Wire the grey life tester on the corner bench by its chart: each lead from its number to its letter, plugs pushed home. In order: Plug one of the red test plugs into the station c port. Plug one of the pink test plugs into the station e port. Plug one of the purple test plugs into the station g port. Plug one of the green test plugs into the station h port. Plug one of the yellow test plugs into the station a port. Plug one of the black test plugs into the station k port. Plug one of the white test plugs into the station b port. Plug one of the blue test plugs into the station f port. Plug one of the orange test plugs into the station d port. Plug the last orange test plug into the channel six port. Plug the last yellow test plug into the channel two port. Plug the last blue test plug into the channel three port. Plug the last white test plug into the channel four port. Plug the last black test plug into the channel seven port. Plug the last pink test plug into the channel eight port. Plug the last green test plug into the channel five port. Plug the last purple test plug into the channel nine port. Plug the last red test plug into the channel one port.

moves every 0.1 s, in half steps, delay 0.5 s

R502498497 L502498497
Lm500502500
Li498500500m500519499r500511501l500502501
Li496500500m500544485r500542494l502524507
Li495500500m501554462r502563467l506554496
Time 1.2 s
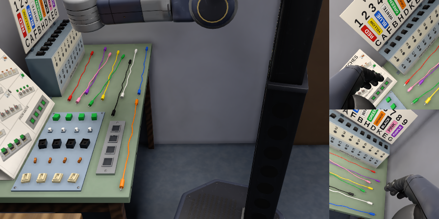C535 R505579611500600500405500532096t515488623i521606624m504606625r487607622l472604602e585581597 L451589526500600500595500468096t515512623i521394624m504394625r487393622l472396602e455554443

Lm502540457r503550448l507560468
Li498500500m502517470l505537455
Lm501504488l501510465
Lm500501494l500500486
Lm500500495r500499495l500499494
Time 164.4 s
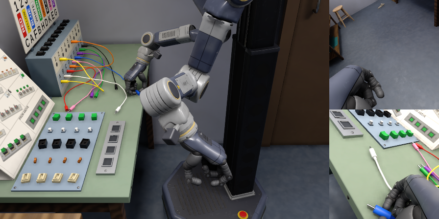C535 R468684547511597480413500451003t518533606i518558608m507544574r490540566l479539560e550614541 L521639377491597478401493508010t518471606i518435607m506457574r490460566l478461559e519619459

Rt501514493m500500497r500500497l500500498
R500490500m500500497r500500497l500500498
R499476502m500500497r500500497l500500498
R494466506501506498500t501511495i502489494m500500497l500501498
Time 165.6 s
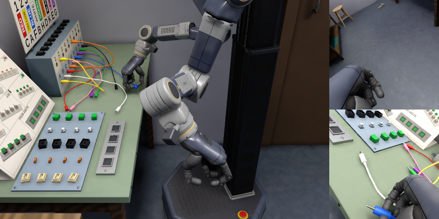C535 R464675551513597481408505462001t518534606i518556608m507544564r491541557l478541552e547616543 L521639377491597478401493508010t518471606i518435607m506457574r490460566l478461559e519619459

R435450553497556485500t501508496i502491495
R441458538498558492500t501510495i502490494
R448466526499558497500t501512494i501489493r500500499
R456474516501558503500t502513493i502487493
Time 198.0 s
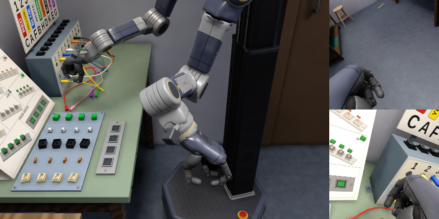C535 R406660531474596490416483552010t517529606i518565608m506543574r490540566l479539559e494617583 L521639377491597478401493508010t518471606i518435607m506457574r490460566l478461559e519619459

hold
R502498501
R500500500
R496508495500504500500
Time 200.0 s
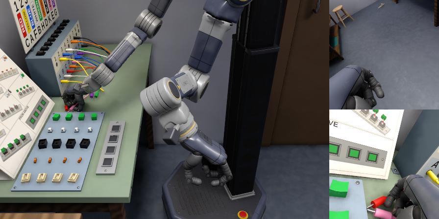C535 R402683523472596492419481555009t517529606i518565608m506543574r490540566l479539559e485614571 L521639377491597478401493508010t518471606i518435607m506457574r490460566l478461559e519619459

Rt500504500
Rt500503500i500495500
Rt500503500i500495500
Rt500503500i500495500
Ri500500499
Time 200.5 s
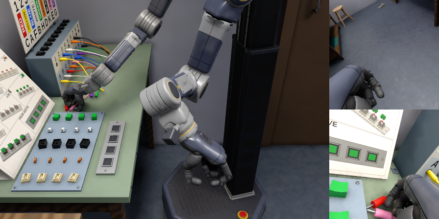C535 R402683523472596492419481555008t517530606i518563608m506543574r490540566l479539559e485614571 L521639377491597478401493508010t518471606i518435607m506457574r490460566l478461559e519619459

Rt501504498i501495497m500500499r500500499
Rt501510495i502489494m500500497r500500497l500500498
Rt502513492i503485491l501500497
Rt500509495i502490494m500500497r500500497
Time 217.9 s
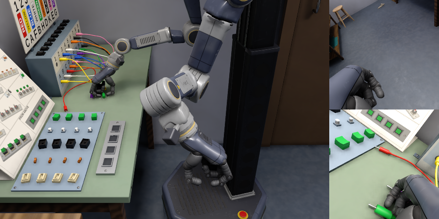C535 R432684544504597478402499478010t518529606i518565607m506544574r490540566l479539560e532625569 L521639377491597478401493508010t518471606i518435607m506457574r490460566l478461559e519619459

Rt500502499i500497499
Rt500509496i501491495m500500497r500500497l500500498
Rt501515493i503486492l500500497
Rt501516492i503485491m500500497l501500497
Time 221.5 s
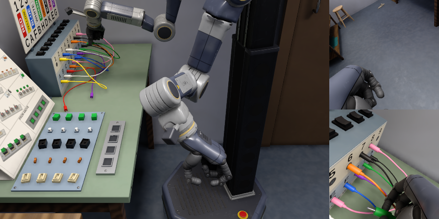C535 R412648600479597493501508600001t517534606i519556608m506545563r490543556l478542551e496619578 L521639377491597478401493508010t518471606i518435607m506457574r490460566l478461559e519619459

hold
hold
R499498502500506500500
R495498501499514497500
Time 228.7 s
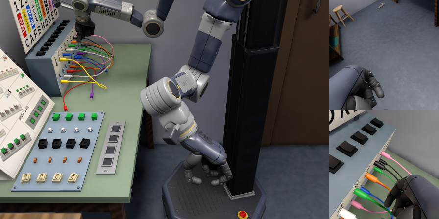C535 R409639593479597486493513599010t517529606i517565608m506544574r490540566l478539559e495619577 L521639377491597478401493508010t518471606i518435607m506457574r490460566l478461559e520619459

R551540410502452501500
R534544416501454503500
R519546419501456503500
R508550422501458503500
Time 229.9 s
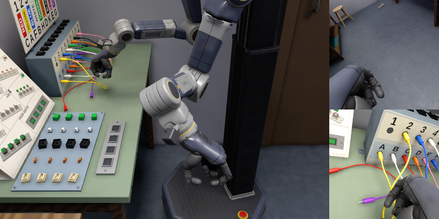C535 R433663541494597478413506549010t517529606i517565608m506544574r490540566l478539559e530625572 L521639377491597478401493508010t518471606i518435607m506457574r490460566l478461559e519619459

R501500503
hold
R495504504500494500500
R488508505502484501500
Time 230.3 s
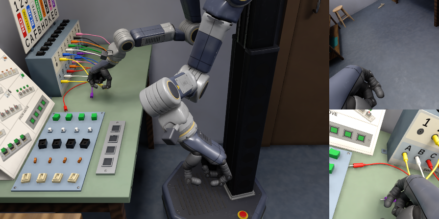C535 R432667534496597477408505538010t517529606i517565608m506544574r490540566l478539559e530625572 L521639377491597478401493508010t518471606i518435607m506457574r490460566l478461559e519619459

R478514506501474503500
R470520508500466504500
R466526511500460504500
R464528511500456504500
R468526516500460504500
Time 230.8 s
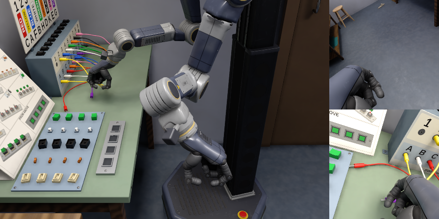C535 R431668534497597477406505535010t517529606i517565608m506544574r490540566l478539559e529625572 L521639377491597478401493508010t518471606i518435607m506457574r490460566l478461559e519619459

R474524522500470504500
R483522530500482504500
R494520535
R497520533
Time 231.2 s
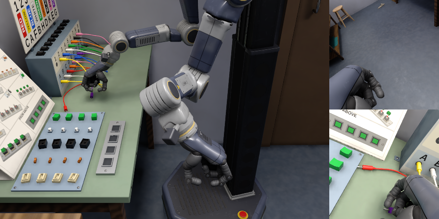C535 R425673536500597477400502509010t517529606i517565608m506544574r490540566l478539559e524625572 L521639377491597478401493508010t518471606i518435607m506457574r490460566l478461559e519619459

R499522527
R500522516
R502520508
R502512504
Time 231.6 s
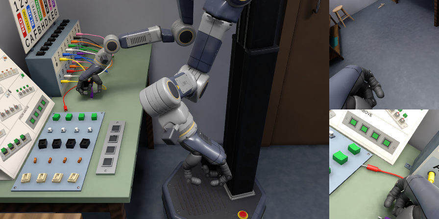C535 R420679541502597477401500489010t517529606i517565608m506544574r490540566l478539559e521625572 L521639377491597478401493508010t518471606i518435607m506457574r490460566l478461559e519619459

hold
Rt500500501
hold
Rt500504501i500496500
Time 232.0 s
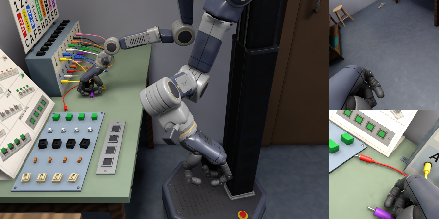C535 R419684546502597477401500489010t517529606i517565608m506544574r490540566l478539559e520625572 L521639377491597478401493508010t518471606i518435607m506457574r490460566l478461559e519619459

Ri501495500
Rt500505500i501495500
Rt500504500i501495500
Ri501495500
Ri500495500
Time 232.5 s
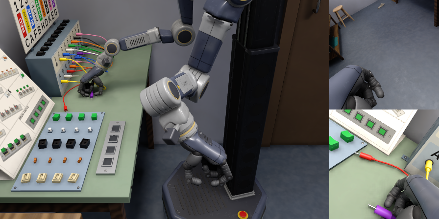C535 R419684546502597477401499489009t517530606i518565608m506544574r490540566l478539559e520625572 L521639377491597478401493508010t518471606i518435607m506457574r490460566l478461559e519619459

Rt500502499i500496498
Rt501509496i502491495m500500497r500500497l501501498
Rt501515492i503486491
Rt502516492i503485491m500500497r500500497l501501497
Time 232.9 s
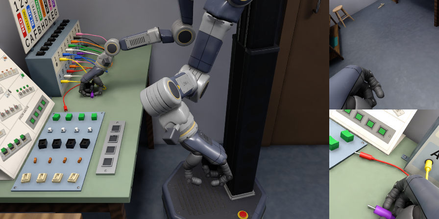C535 R419684546502597477401500489003t518532606i519558608m506544574r490540566l478539559e520625572 L521639377491597478401493508010t518471606i518435607m506457574r490460566l478461559e519619459

Rt501515492m500500497r500500497
Rm500500497r500500497l500500498
R502500501m500500497r500500497l500500498
R503488502t502515492m500500497r500500497l500500498
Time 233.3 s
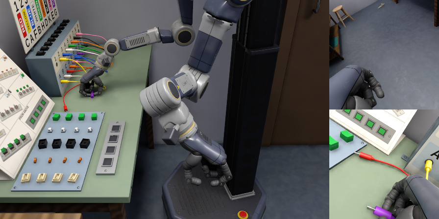C535 R419684546502597477401499489001t518534606i520556608m506544572r490540564l479539558e520625572 L521639377491597478401493508010t518471606i518435607m506457574r490460566l478461559e519619459

R506474501
R520470502501502498500t501511495i502489494m500500497r500501497l500501498
R536472502t501507497i502492496m500500497l500501498
R558478503500502496500i501492496m500500497l500501498
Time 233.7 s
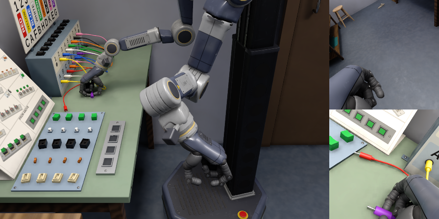C535 R419684546502597477401499489000t518534605i519556607m507544569r490540561l479540555e520625572 L521639377491597478401493508010t518471606i518435607m506457574r490460566l478461559e519619459

R575482506499504493500m500501498r499501499
R586482515499508493500t501508496l500501499
R587480524499512493500t501510495i502490494r500502499e579486467
R575476550500518491500t501512494i502488493
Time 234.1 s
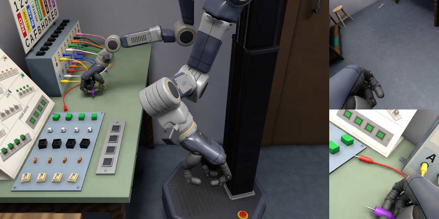C535 R423679546502597478400500490001t517534606i521556608m507544565r490541557l478541552e525625571 L521639377491597478401493508010t518471606i518435607m506457574r490460566l478461559e519619459

R558474572500524491500t501513493i502487492
R535474591499528490500t502515492i500486491
R518476605499530490500t504516491i500485490
R508474611498532492500t504516491
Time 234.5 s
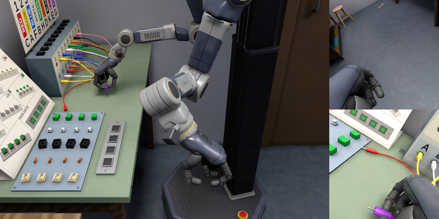C535 R440675549506597477400505496001t517534606i519556608m507545563r490542556l478542551e541623566 L521639377491597478401493508010t518471606i518435607m506457574r490460566l478461559e519619459

R505474609499534493500t503514493i502486492
R502474609499536493500t502509496i502490495r499501499
R498474609499538495500t501507497i501492496
R491474608499542497500i501492495
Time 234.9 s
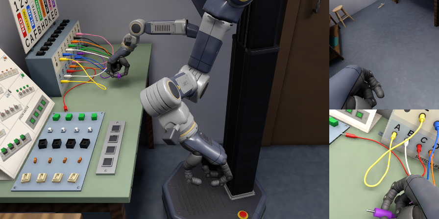C535 R449669567507597476402512516001t516534606i519555608m507545563r490543556l478542551e547621560 L521639377491597478401493508010t518471606i518435607m506457574r490460566l478461559e519619459

R485476607499546497500t501508496
R482476605500548500500
R482474605500550500500
R480474604500550500500
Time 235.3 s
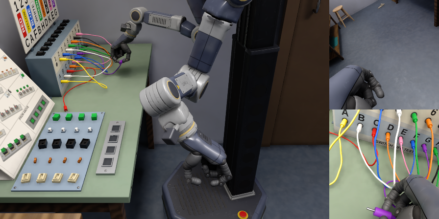C535 R449663591505596472411517542001t517534607i518556609m507545563r490543555l478542551e539623561 L521639377491597478401493508010t518471606i518435607m506457574r490460566l478461559e519619459

R476474603502550501500
R465474598503552499500
R449472589503554499500t500509496i502491495
R425470570504556500500t500510495i502489494e420480556
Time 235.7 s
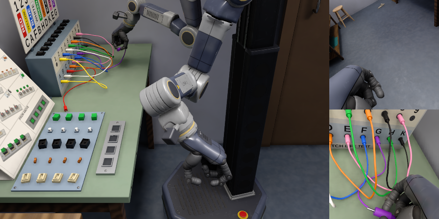C535 R445658614495596471431518571001t516534607i519556608m507545563r490544555l478542551e528625567 L521639377491597478401493508010t518471606i518435607m506457574r490460566l478461559e519619459

R413470552504554500500t501512494i503488493
R415474537504546500500t502513493i503487492
R424482524504538500500t502515492i503485490
R437496514503526499500t503516491i504484489
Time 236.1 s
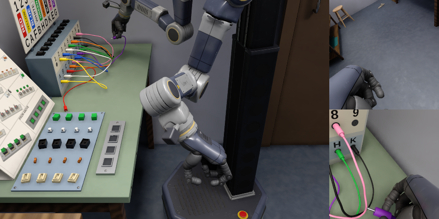C535 R437652635485596476464517592001t516534607i519556608m507545563r490544555l478542551e513624577 L521639377491597478401493508010t518471606i518435607m506457574r490460566l478461559e519619459

R444508509502514501500t502512494i503488493
R453514506t501507496i501492495
R465514501t501508496i502491495
R484508500500500500500t501507496
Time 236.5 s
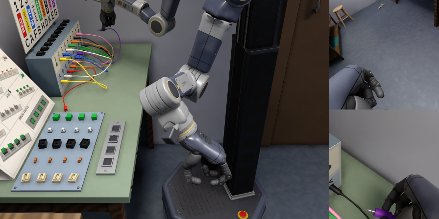C535 R418648645479597485498515599001t515534606i519555608m507545563r490544555l478542551e495617586 L521639377491597478401493508010t518471606i518435607m506457574r490460566l478461559e519619459

Ri502491495
hold
R503498499
hold
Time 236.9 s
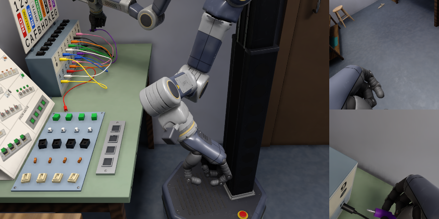C535 R408650646478597487504514599001t515534606i519556608m507545563r490544555l478542551e487612589 L521639377491597478401493508010t518471606i518435607m506457574r490460566l478461559e519619459

R500498500500506500500
R496496500500514500500
R493496501501520498500
R490496501501524498500
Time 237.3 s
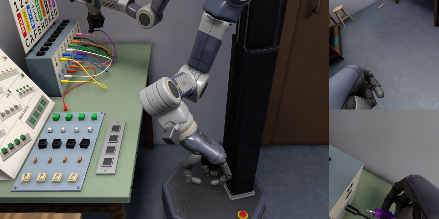C535 R407651646478597487504514599001t515534606i519556608m507545563r490544555l478542551e486612589 L521639377491597478401493508010t518471606i518435607m506457574r490460566l478461559e519619459

R493498501501522498500
R494498499500518500500
R490496501
R486498501
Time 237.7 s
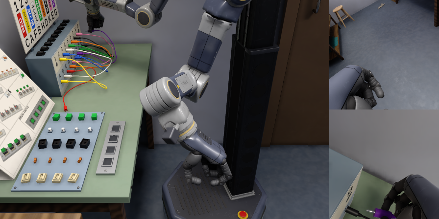C535 R406650646477597489513514598001t515534606i519556608m507545563r490544555l478542551e484610589 L521639377491597478401493508010t518471606i518435607m506457574r490460566l478461559e519619459

R481498501500500500500
R484498500
R486498501500502500500
R487498499500504500500
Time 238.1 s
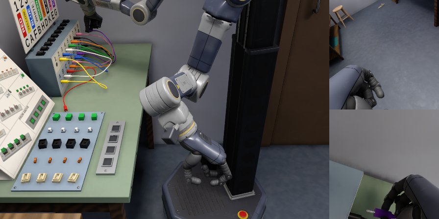C535 R403650647477597492526514596001t515534606i519556608m507545563r490544555l478542551e479607590 L521639377491597478401493508010t518471606i518435607m506457574r490460566l478461559e519619459

R484498500500506500500
R487498499500506500500
R493498501500504500500
Rt502508496i501490494
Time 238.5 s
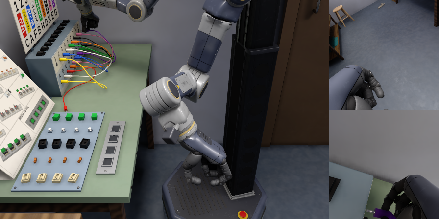C535 R399650647477597492526514595001t515534606i519556608m507545563r490544555l478542551e476603591 L521639377491597478401493508010t518471606i518435607m506457574r490460566l478461559e519619459

Rt503510495i502488493
Rt503511494i503487491
R498498499t504515492i504483489r500500501
R497496498500502500500t505523486i505477482m500500501r500499501
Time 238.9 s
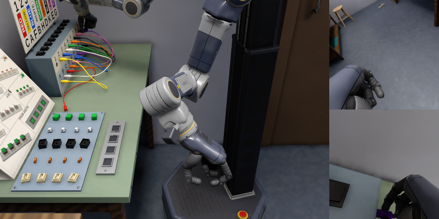C535 R397650647477597493530514594001t514535606i519556608m507545563r490544555l478542551e472600592 L521639377491597478401493508010t518471606i518435607m506457574r490460566l478461559e519619459

R492496498500504500500t506525483i506475479
R489498499500506500500t507526483
R488496498500506500500m500500499
R490496497501506498500r500501499
R488496498500506500500
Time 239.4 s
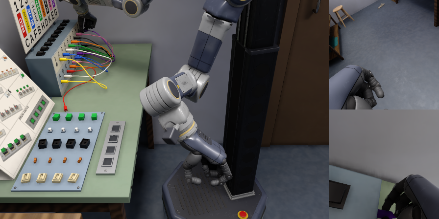C535 R397650647477597493531514594000t513535606i519555608m507545563r490543556l478542551e472599592 L521639377491597478401493508010t518471606i518435607m506457574r490460566l478461559e519619459

R482496499500508500500
R478496499500510500500
R473496499502510501500
R473494499502508501500t512522486
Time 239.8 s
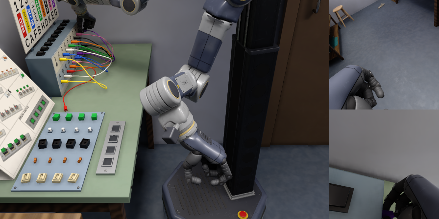C535 R396650647478597494536514592000t511536605i519555608m507545563r490543556l478542551e469596592 L521639377491597478401493508010t518471606i518435607m506457574r490460566l478461559e519619459

R476494498502504501500t514522485i506476481
R479494497501500503500
hold
hold
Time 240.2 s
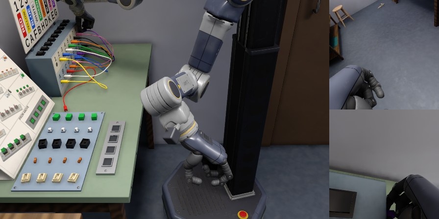C535 R394651647479598496543513589000t507538604i519555608m507545562r490543556l478542551e464588594 L521639377491597478401493508010t518471606i518435607m506457574r490460566l478461559e519619459

R493498501500498500500t511517490i504481487
R505500503t504506497i501492496
R508502502500500500500t500499500i500501500
R507500499t500498500i500502500
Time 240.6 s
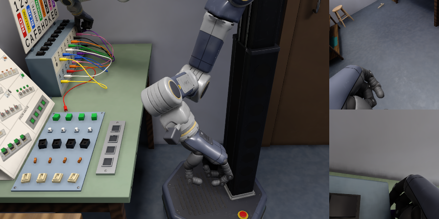C535 R394651648479598497547513587000t506539603i519555607m507545562r490543556l478542551e462585594 L521639377491597478401493508010t518471606i518435607m506457574r490460566l478461559e519619459

R509494500t500497500i500502500
R514488499500496500500t501496500i500503500
R519486490499480502500t506491502i499508499m500499505r500498504l501498502
R523488481500464504500t509494503m500499506r500499503l500499503
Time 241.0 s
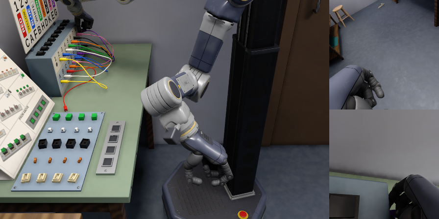C535 R394650648479598497546513588000t505538603i519555608m507545562r490543556l478542551e464589594 L521639377491597478401493508010t518471606i518435607m506457574r490460566l478461559e519619459

R523488476501458507500t509497502i499504500m500500507r500498507l501498506
R521488475501456507500t506500501m500500506r500499504l500499504
R521490475501456507500m500500505l500500502
R516498484500470504500t502500500r500500502l500500502
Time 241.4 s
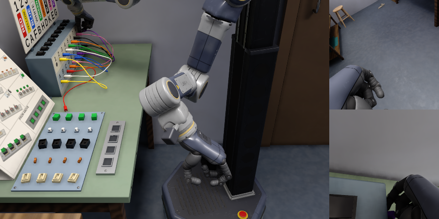C535 R395649647479598496544513589002t506534603i518559608m507545563r490543556l478542551e468595592 L521639377491597478401493508010t518471606i518435607m506457574r490460566l478461559e519619459

R508508493m500500502
R498510499500498500500t501500500r500500502
R491506500r500500502l501500501
R486498501l501500501
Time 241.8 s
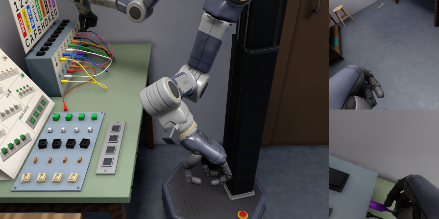C535 R400647642477597489514514598010t516529606i517565608m507544571r490541562l478539557e481608588 L521639377491597478401493508010t518471606i518435607m506457574r490460566l478461559e519619459

R486494501r500499501
R484494500
R477494501
R469496501
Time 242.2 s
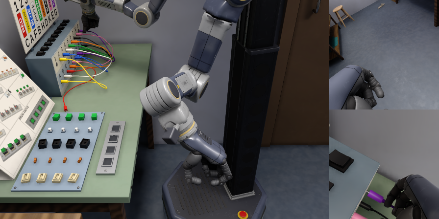C535 R401648641477596487504514599010t517529606i518565608m507544574r490541564l478539558e482609588 L521639377491597478401493508010t518471606i518435607m506457574r490460566l478461559e519619459

R465496501i500500501
R465496501
hold
R473500499
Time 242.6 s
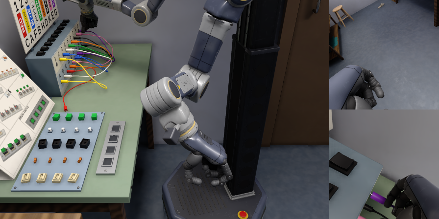C535 R399648641477597487505515599010t517529606i518565607m507544574r490540566l479539559e480608588 L521639377491597478401493508010t518471606i518435607m506457574r490460566l478461559e519619459

Ri499502502
hold
R487500502499496502500i499502503
R505500503500498500500
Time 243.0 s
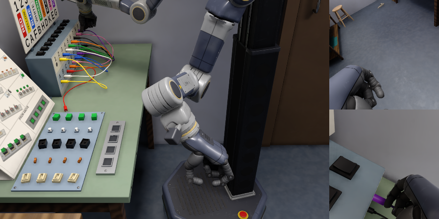C535 R398647641477597488507514599009t517529606i518563607m507544574r490540566l479539559e478606589 L522639377491597478401492508010t518471606i518435607m506457574r490460566l478461559e519619459

R516492504
R524480502i500501501
R537466500i500500499
R548460497500494500500
R551462483500484500500i500499498
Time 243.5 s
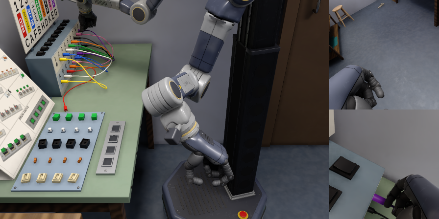C535 R398647641477596488507514599010t517529606i517564608m507544574r490540566l479539559e479607589 L522639377491597478401493508010t518471606i518435607m506457574r490460566l478461559e519619459

R550466461502476501500i500499499
R532476431502466501500e547530483
R511486405503458499500
R500490387503454499500
